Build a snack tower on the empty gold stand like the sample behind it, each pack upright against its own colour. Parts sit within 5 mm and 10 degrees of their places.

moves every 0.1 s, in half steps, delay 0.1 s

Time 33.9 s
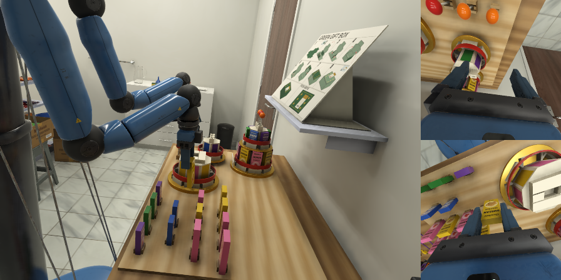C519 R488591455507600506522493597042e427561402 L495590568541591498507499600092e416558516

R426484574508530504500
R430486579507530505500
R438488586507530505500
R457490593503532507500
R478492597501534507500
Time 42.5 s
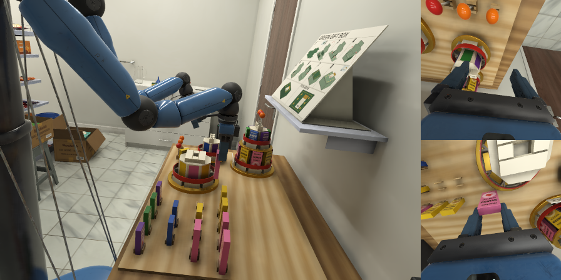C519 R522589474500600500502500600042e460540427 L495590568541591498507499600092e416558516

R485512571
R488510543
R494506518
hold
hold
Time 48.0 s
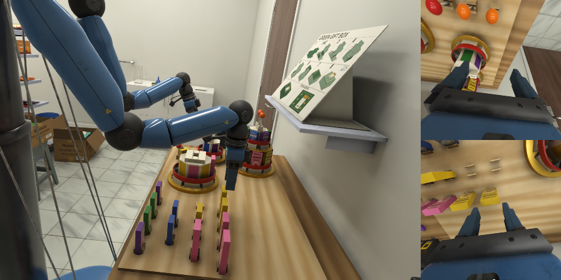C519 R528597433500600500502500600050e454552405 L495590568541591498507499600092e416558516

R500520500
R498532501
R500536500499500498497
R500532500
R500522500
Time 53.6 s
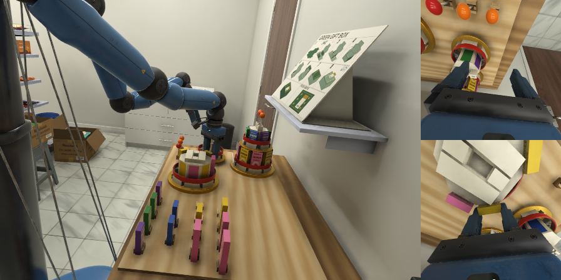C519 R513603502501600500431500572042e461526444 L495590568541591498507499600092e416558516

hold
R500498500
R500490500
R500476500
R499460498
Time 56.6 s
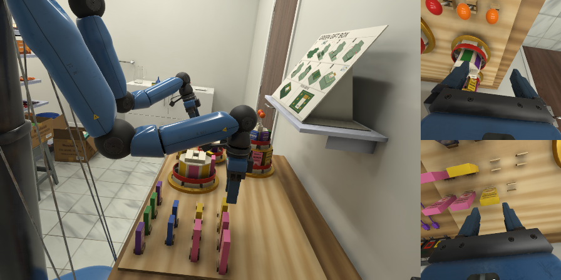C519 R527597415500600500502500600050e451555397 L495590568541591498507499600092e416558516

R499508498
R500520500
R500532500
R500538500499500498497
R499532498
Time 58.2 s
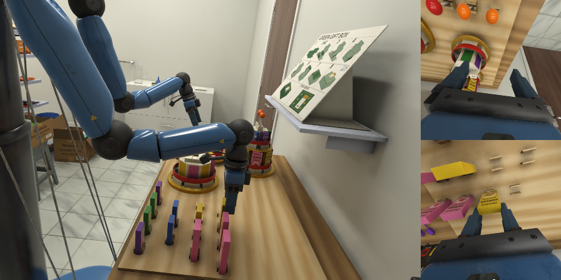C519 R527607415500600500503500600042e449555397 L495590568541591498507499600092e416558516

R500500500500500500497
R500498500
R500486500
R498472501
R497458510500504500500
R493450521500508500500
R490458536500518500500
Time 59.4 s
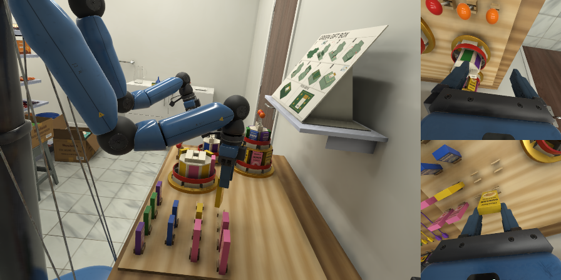C519 R523593432500600500533500594042e451553405 L495590568541591498507499600092e416558516

R477488580500534500500
R478490584501536502500
R477492587503536500500
R476494588502534499500
R476500588500528500500
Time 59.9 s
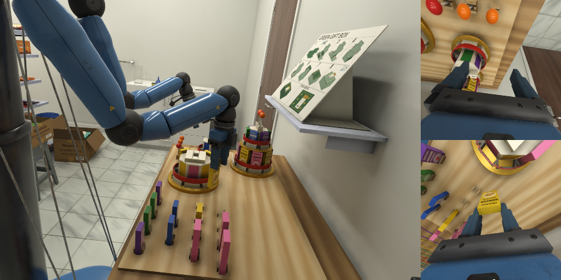C519 R517590455500600500562500578042e452550415 L495590568541591498507499600092e416558516

R477506583500520500500
R483508562502512499500
R492506537
R497502515
R498500501501500502500
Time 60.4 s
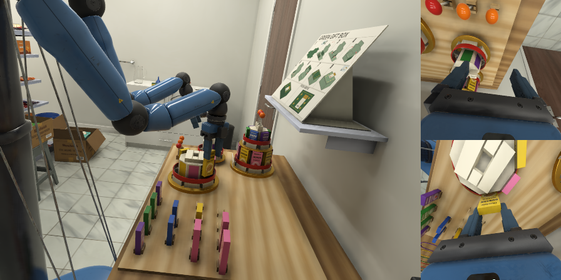C519 R513592472501600500572500569042e452547422 L495590568541591498507499600092e416558516

R499500498
hold
hold
R497510502
R495520504
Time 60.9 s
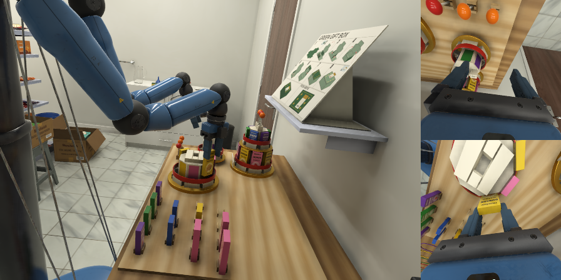C519 R513592472500600500572500569042e452547422 L495590568541591498507499600092e416558516

R496526501
R499530498
R500532500
R500530500
R500524500
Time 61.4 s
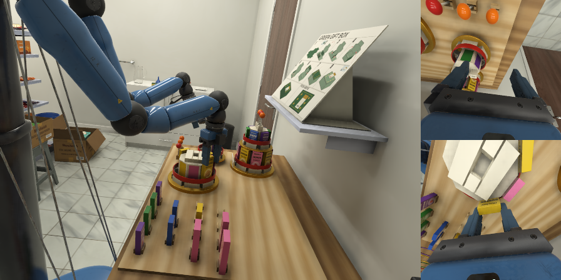C519 R512600473500600500572500569042e451548421 L495590568541591498507499600092e416558516

R500518500
hold
hold
hold
R500500500499500498508
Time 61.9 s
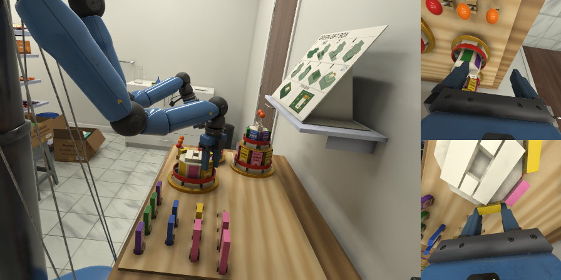C519 R512603473500600500572500569042e451548421 L495590568541591498507499600092e416558516

hold
R497500500500500500500
hold
R500500500
hold
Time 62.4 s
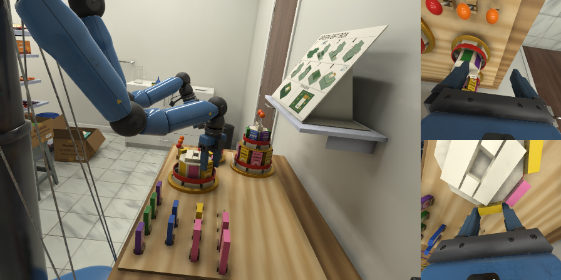C519 R512603473500600500572500569050e451548421 L495590568541591498507499600092e416558516

R500490500
R500476500
R500462497
R499448493500498500500
R501452479500492500500
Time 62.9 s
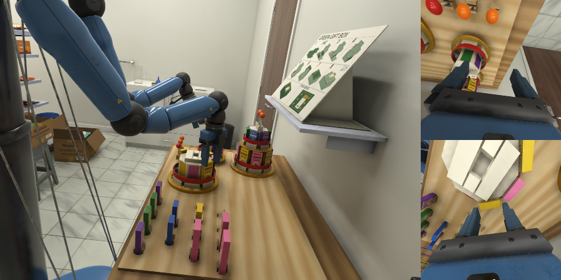C519 R512596472500600500572500570050e451548421 L495590568541591498507499600092e416558516

R503468459500482500500
R507484441498474501500
R507496428498468501500
R509504416500464500500
R510508407500464500500
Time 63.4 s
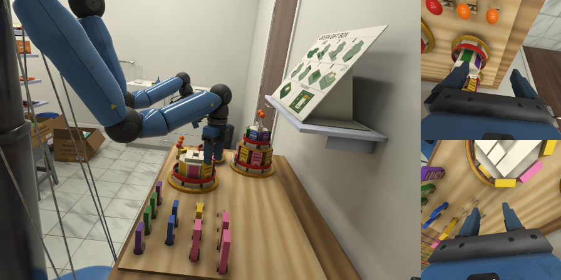C519 R514591455500600500552500586050e449552413 L495590568541591498507499600092e416558516

R510508400498466501500
R512510396498466501500
R512512396500466500500
R512512396500468500500
R512510396499470498500
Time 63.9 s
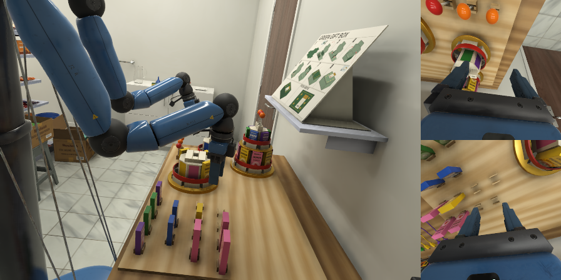C519 R516594430500600501525500597050e445556402 L495590568541591498507499600092e416558516

R512510396497472500500
R511510399498476501500
R512510403500482500500
R510508420499490498500
R506506447497496500500
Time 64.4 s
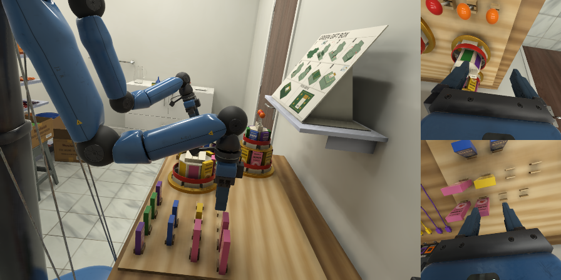C519 R520597400500600501502499600050e443558392 L495590568541591498507499600092e416558516

R502502470
hold
hold
hold
R500500500
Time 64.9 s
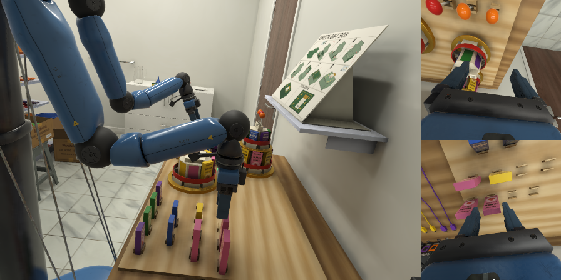C519 R520597397500600500502500600050e443558391 L495590568541591498507499600092e416558516

hold
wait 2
R500508500
R500518500
R499530498
R500538500502500499497
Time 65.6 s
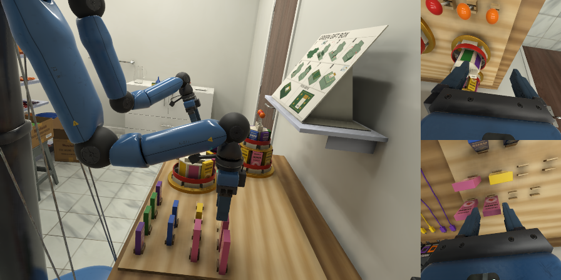C519 R520600397500600499502501600050e443558391 L495590568541591498507499600092e416558516

R500534500
R500522500500500500500
R499510498
R500502500
R500500500500500500497
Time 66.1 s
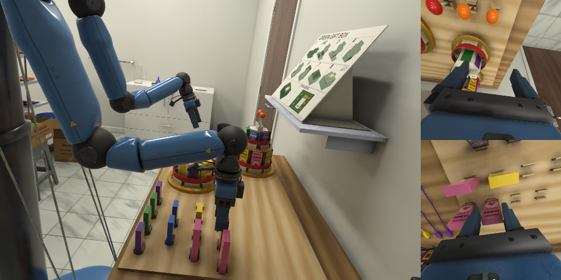C519 R520607396500600500502500600047e441559391 L495590568541591498507499600092e416558516

hold
R500498500500500500497
hold
hold
R500500500500500500497
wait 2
R500484500
R498470501
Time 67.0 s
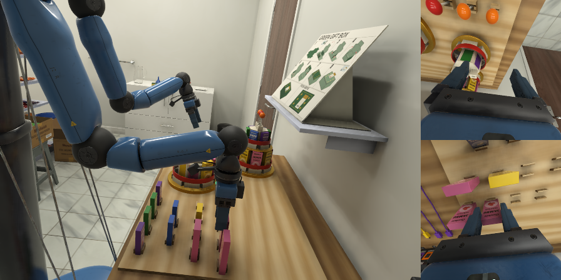C519 R520607396500600500502500600042e442559391 L495590568541591498507499600092e416558516

R493458511
R487452526
R476458553502500496500
R463470576502500493500
R453478586502500493500
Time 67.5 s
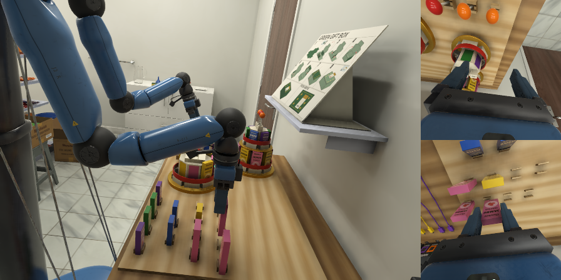C519 R518596403502600500502500600042e440559392 L495590568541591498507499600092e416558516

R452482590502500493500
R446488589503500495500
R441490586505500496500
R438492583506500498500
R435492582506500498500
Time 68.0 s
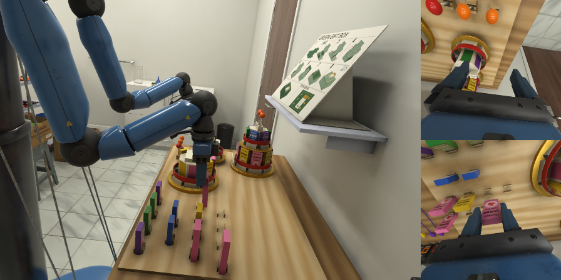C519 R502592429508600503502497600042e429562397 L495590568541591498507499600092e416558516

R433492582506500498500
R433494582506500501500
R433494582504500502500
R433494582504500502500
R437494584505500503500
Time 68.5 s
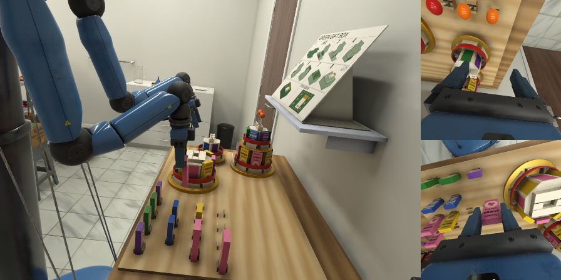C519 R485590450509599506502493600042e424562398 L495590568541591498507499600092e416558516

R442496587
R457498591501500504500
R477502593498500507500
R501508591492500509500
R519512582488500510500
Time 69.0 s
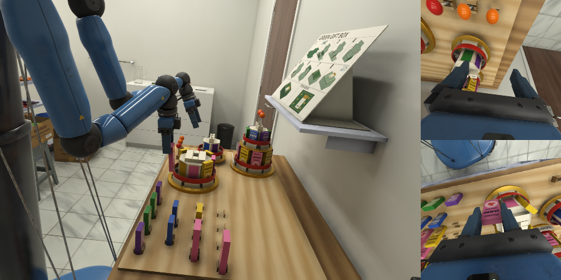C519 R472590477505600506502494600042e429559414 L495590568541591498507499600092e416558516

R522510559491500507500
R516506536
R507502515
R502500503500500500500
hold
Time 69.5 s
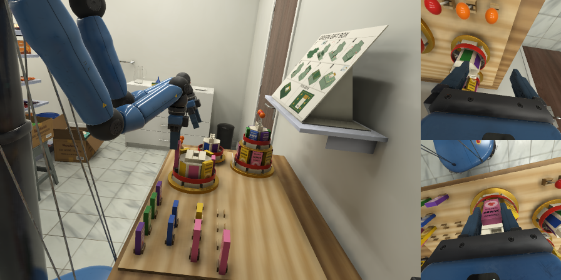C519 R476592489500600500502500600042e434554423 L495590568541591498507500600092e416558516

hold
hold
hold
hold
R502508499
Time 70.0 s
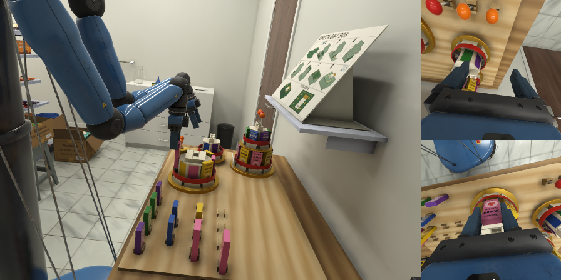C519 R476592489500600500502500600042e435554423 L495590568541591498507499600092e416558516

R503520498
R502526499
R500530500
R500532500
R500530500
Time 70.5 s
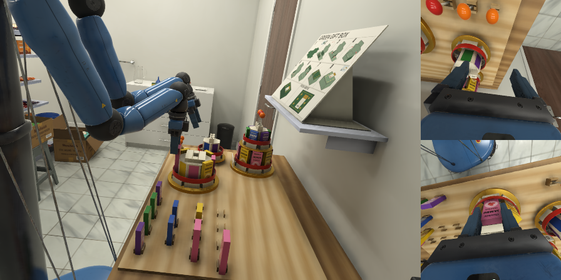C519 R477597488500600500503500600042e434554423 L495590568541591498507499600092e416558516

R500524500
R500516500
R500508500
hold
hold
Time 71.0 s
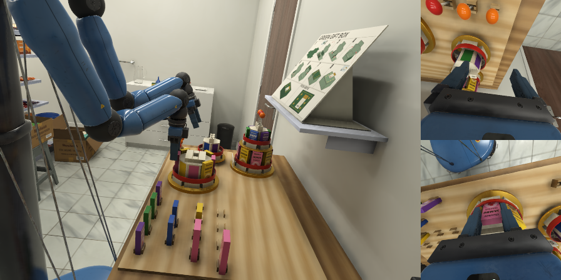C519 R477603488500600500502500600042e434555422 L495590568541591498507499600092e416558516

hold
R499500498500500500508
hold
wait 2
R500490500
R500476500
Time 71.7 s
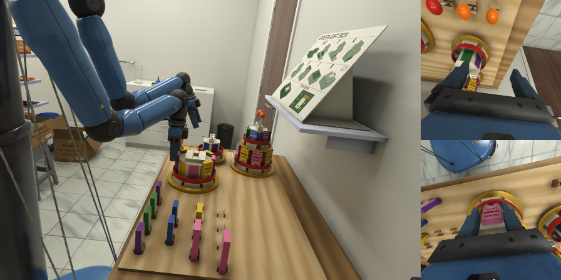C519 R477603488500600500502500600050e434555422 L495590568541591498507499600092e416558516

R500460497
R503448490
R508450471500500497500
R515466442503500495500
R522486416502500493500
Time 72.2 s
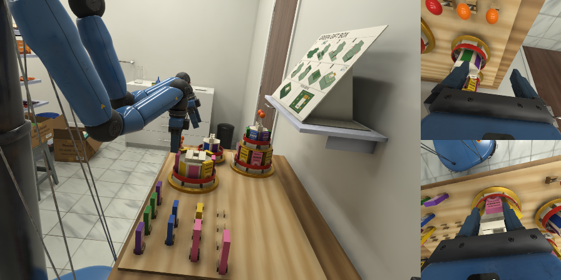C519 R478592484502600501502499600050e433556418 L495590568541591498507500600092e416558516

R530498399501500492500
R533506394499500493500
R533508394498500494500
R534510396496500495500
R534510396496500495500
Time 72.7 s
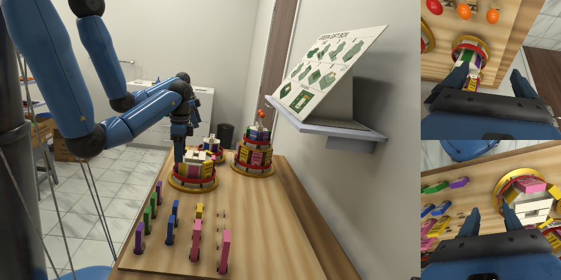C519 R486592456508600502502498600050e427561402 L495590568541591498507499600092e416558516

R533510394496500495500
R533510394
R535510393499500496500
R536510394498500494500
R533510397498500494500
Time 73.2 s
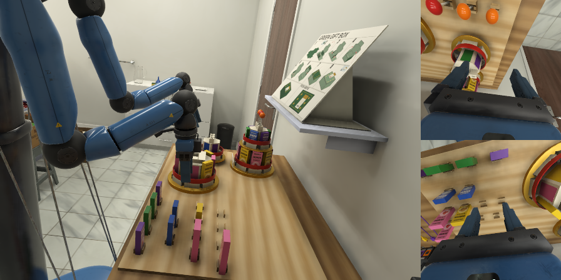C519 R495595427511599500502499600050e421563392 L495590568541591498507499600092e416558516

R531508401
R526508418
R521506443499500498500
R512504470
R504500489
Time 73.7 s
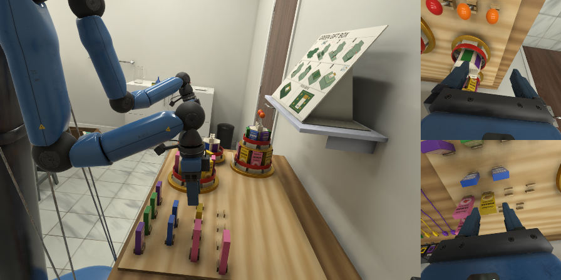C519 R502597406514599500502499600050e419563390 L495590568541591498507499600092e416558516

hold
hold
hold
hold
R502510499
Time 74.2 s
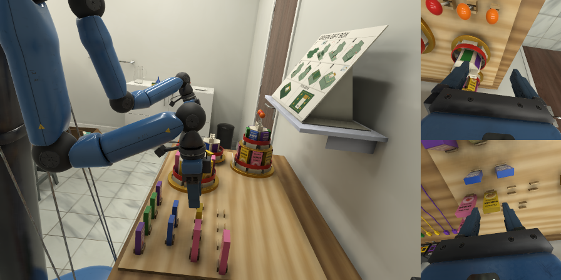C519 R502597405514599500502500600050e419563390 L495590568541591498507499600092e416558516

R502522499500498500500
R500534500
R500540500500500500497
R500534500
R499524498
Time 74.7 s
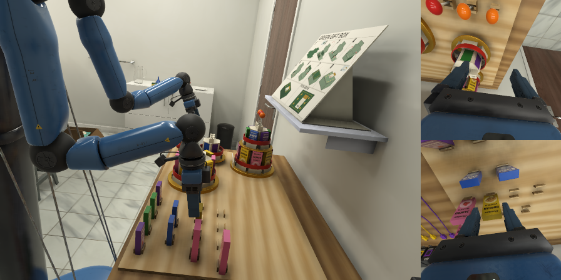C519 R503606404514599500502500600050e418564389 L495590568541591498507499600092e416558516

hold
R498502501500500500497
hold
R500500500500500500497
hold
